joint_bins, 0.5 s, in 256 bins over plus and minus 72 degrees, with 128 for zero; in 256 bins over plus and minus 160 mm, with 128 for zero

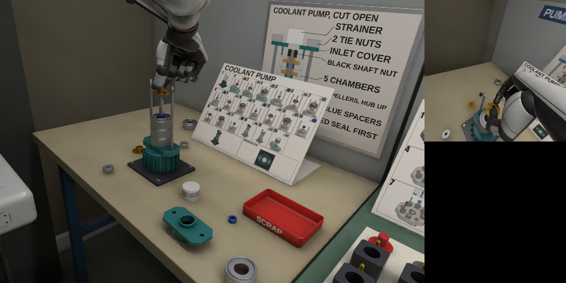R joints 30 7 107 21 80 -96, 533 -81 240, -16 26 -95, 86 52 0, 4, tips 26 47 155, 26 83 158, 9 64 89, -15 61 80, -31 60 72. Torso joints 437. Base. Camera 46 -711 457, 68 61 -41, 69 -72 7

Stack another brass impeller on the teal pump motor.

128 132 132 132 122 123 0 128 128 128 128 128 128 128 128 128 128 128 128 128 128 128 128 128 128 128
